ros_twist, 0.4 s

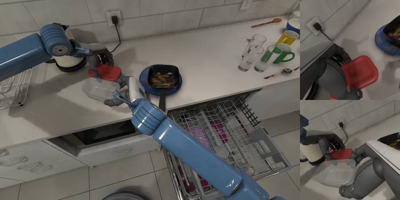R 568 290 1011, -15 80 -58, 98 19 0, 71, tips 21 15 177, 34 108 178, 9 106 178, -15 61 79, -31 59 72. L 676 434 982, 2 -17 -98, -98 -22 2, 92, tips 21 -4 177, 30 -118 178, 6 -118 178, -18 -118 173, -39 -117 155. Camera 310 -47 1533, 49 28 -83, 50 -87 0

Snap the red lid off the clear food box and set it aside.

right_twist: {linear: {x: 0.053, y: -0.183, z: 0.086}, angular: {x: -0.03, y: 0.01, z: -0.22}}
right_gripper: {position: 0.056}
right_thumb: {thumb_x: 0.000, thumb_y: -0.004, thumb_z: 0.001}
right_index: {index_x: 0.000, index_y: 0.004, index_z: -0.001}
right_middle: {middle_x: 0.000, middle_y: 0.000, middle_z: 0.000}
right_ring: {ring_x: 0.000, ring_y: 0.000, ring_z: 0.000}
right_little: {little_x: 0.000, little_y: 0.000, little_z: 0.000}
left_twist: {linear: {x: 0.008, y: 0.006, z: -0.116}, angular: {x: 0.00, y: 0.00, z: 0.00}}
left_gripper: {position: 0.077}
left_thumb: {thumb_x: 0.000, thumb_y: 0.003, thumb_z: 0.002}
left_index: {index_x: 0.000, index_y: 0.000, index_z: 0.000}
left_middle: {middle_x: 0.002, middle_y: -0.002, middle_z: 0.000}
left_ring: {ring_x: 0.000, ring_y: 0.000, ring_z: 0.000}
left_little: {little_x: 0.000, little_y: 0.000, little_z: 0.000}
